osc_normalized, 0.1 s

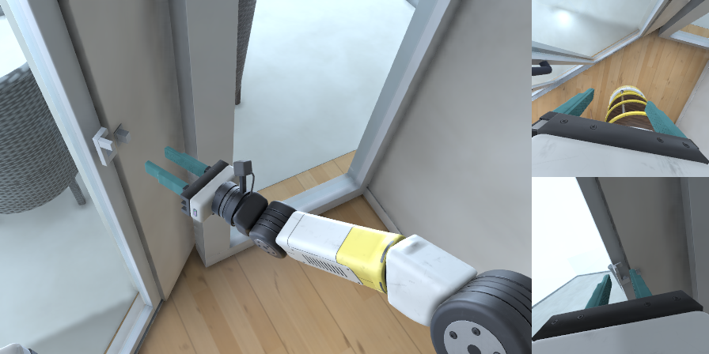R 867 -31 1167, 89 44 -8, 43 -89 -13, 40. L 509 238 1313, 0 0 -100, 0 -100 0, 110. Camera 378 82 1811, 47 -34 -81, -49 -87 9

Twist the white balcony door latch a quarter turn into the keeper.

[0.074, 0.046, -0.032, 0.018, -0.085, 0.070, 0.27, 0.000, 0.000, 0.000, 0.000, 0.000, 0.000, -1.00]
